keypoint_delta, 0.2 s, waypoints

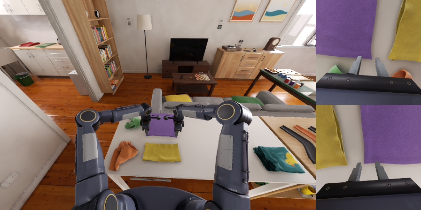R 140 695 469, 0 100 -6, 4 6 100, 38. L -82 695 478, 0 100 -6, -4 -6 -100, 38. Base. Camera 1595, 0 66 75, 100 0 0

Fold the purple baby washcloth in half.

R500515505501503512501497512 L500515506501504514501498514
